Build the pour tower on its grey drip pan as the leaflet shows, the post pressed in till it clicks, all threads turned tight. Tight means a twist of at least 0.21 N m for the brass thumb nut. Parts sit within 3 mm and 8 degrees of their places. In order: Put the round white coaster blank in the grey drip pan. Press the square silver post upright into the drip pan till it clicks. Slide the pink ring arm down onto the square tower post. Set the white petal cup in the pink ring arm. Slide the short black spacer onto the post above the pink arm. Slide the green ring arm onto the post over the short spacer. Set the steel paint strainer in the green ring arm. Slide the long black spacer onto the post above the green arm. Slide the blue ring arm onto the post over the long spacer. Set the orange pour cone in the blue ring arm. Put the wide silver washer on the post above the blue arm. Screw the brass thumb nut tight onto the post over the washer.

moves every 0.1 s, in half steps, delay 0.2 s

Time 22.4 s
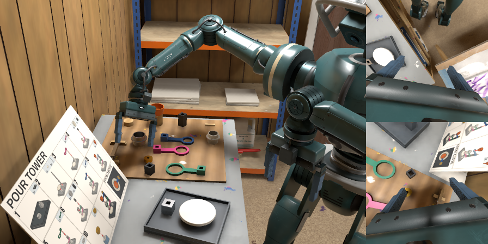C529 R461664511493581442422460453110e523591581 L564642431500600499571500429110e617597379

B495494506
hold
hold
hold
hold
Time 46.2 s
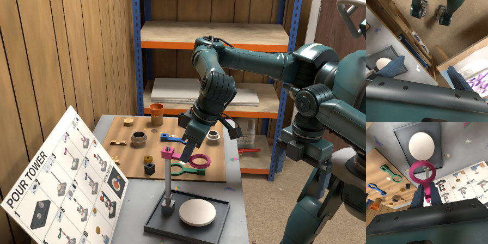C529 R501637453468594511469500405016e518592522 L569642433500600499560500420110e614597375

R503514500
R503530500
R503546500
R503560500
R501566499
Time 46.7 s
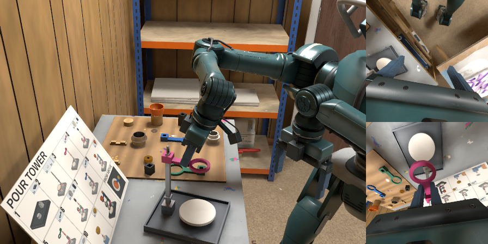C529 R501642453468594511469500405016e517594522 L569642433500600499560500420110e614597375

R503566500
R503562500
R503556500
R503548500
R503542500
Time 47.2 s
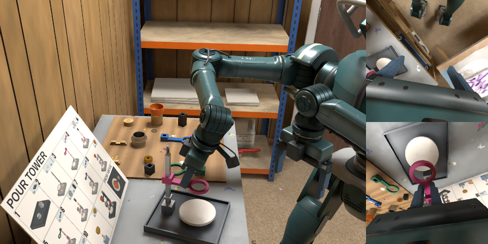C529 R501659453468594511469500405016e516601522 L569642433500600499560500420110e614597375

R503534500
R503526500
R503518500
R503514500
hold
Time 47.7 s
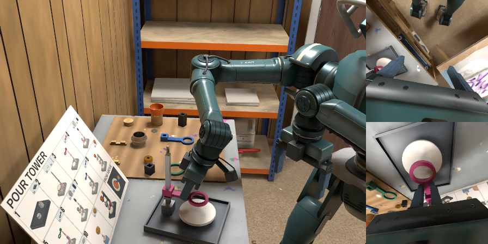C529 R501668453467594511469500405016e516606522 L569642433500600499560500420110e614597375

hold
hold
R503500500499498499513
hold
R501500499501500499500
hold
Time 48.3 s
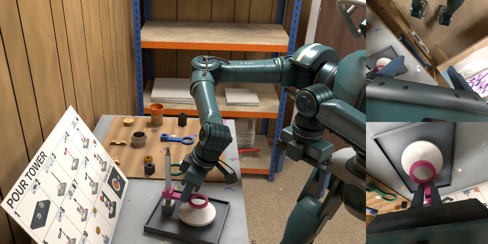C529 R501669453467594510469500405017e516607522 L569642433500600499560500420110e614597375

R500500500
hold
hold
hold
R507482501500500500530
R513464509499502499500
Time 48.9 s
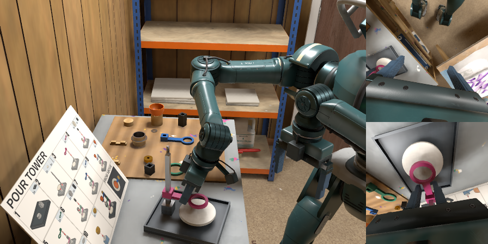C529 R501669453468594511469500405029e516607522 L569642433500600499560500420110e614597375

R518466539496504496500
R524476574496508493500
R526478598494512492500
R528476608493512490500e520490617
R529478612494512489500e531490619
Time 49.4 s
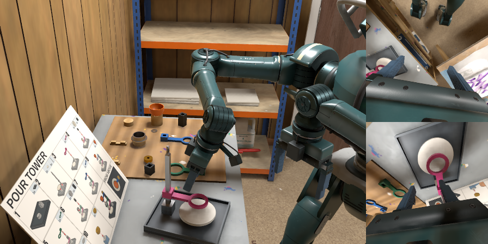C529 R506662465472595509465499406059e516604531 L569642433500600499560500420110e614597375

R530482615495512487500
R530488615495512487500
R530492618494514489500
R528500616495514490500
R528506616497512489500
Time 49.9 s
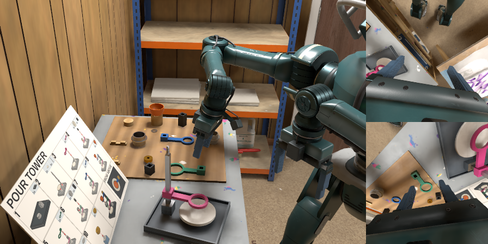C529 R514657495482598505455496411059e526604564 L569642433500600499560500420110e614597375

R530514615497512489500
R527518615497514489500
R527522615497514489500
R526526609497512489500
R525526600498510490500e606510539
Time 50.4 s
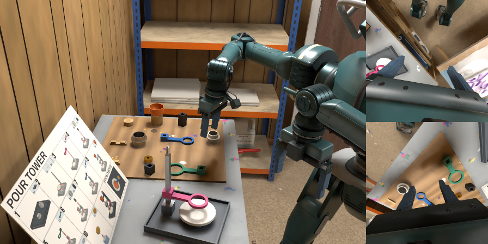C529 R522660527492600502444497417059e553609592 L569642433500600499560500420110e614597375

R520524584500510492500e584512524
R513524559500508494500
R507522537500504497500
R503514517
hold
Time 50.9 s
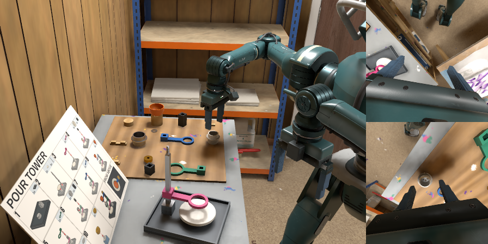C529 R528667549500600500437500423059e580612602 L569642433500600499561500420110e614598375

hold
hold
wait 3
R500514500500500500492
R500530500
R499538501
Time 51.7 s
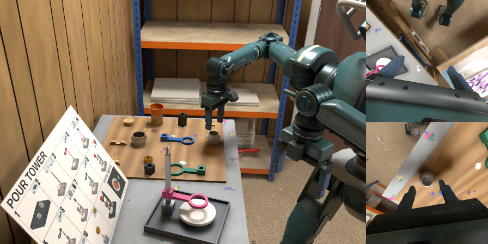C529 R528669550500600500437500423059e582612603 L569642433500600499560500420110e614598375

R500540500
R500534500
R500522500
R500510500
hold
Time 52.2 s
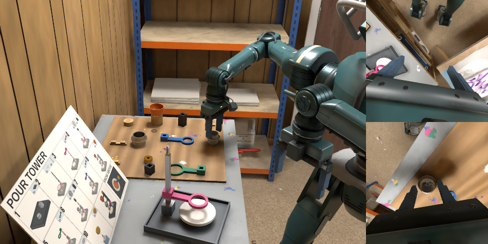C529 R528678550500600501437500423051e580611602 L569642433500600499560500420110e614598375

hold
R500500500500500500460
R500500500499500499460
R500500500499500499460
R499500499500500500460
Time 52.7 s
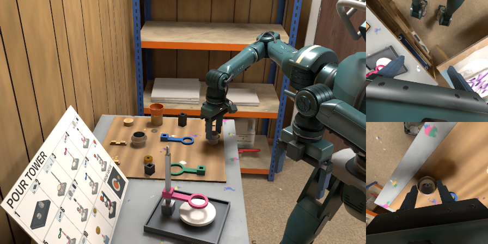C529 R528679551500600500437500423044e580611602 L569642433500600499560500420110e614598375

hold
hold
hold
hold
R500484489500506500500e496510499
R496470472500514500500
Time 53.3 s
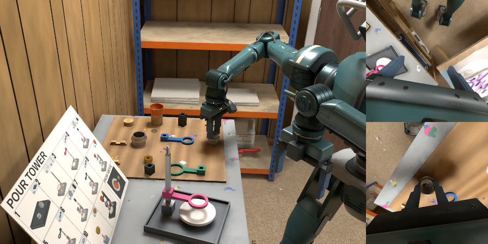C529 R528679550500600500437500423034e580611602 L569642433500600499560500420110e614598375

R490464447500528500500
R485462423500542500500
R482458402500550500500
R482456393500556500500
R481456389500558500500
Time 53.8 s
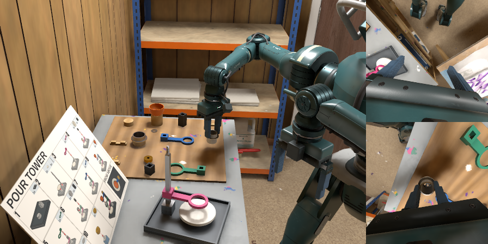C529 R525671537500600500419500441034e570612600 L569642433500600499560499420110e614598375

R479458388500560500500
R479462385500562500500
R480468383499562501500
R482476385499562501500e422472402
R480482386499560501500e433470396
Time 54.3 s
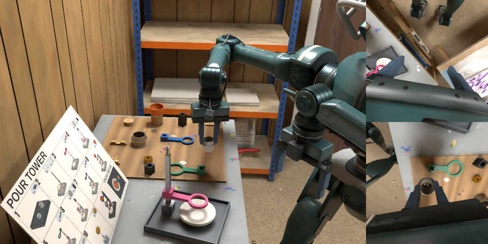C529 R519659506500600501400500493034e539608581 L569642433500600499560499420110e614598375

R480490386499560501500e444480396
R482496385499562501500
R482500385500562500500
R482502387499560501500
R484506397499554501500
